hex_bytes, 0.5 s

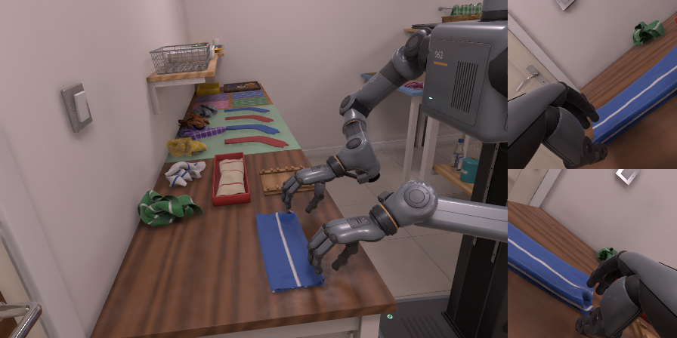R 90 485 810, -39 92 -3, -92 -40 -7, 46, tips 17 15 123, 26 78 124, 6 77 124, -15 77 121. L 118 482 566, -39 92 -3, 92 39 7, 33, tips 17 -22 123, 26 -71 124, 6 -71 124, -15 -71 121. Base. Camera 1325, -3 41 91, 100 8 0

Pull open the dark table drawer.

8037DE6E08D67F67FB85F8008008008008008008008008007FF80D8007FA82E6DF7427FD802A7B800800800800800800800800800800800800800800800
